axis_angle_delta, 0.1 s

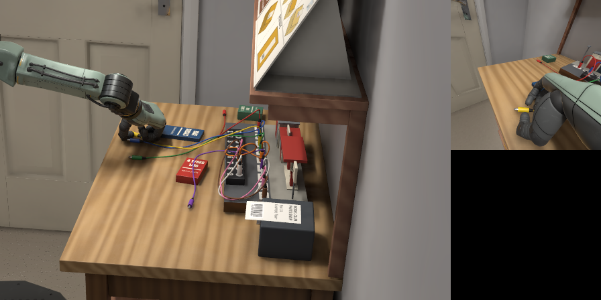R 411 132 -1, -22 39 -89, 88 47 0, 9, tips 22 36 129, 24 76 131, 8 52 89, -13 48 79. Camera 402 -1720 866, 12 89 -44, 99 -11 5

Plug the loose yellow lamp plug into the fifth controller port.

position: 0.2 -0.3 0.0; gripper: 0.9; thumb: 0.0 0.0 0.0; index: 0.0 0.0 0.0; middle: -0.1 0.0 0.0; ring: 0.0 0.0 -0.1
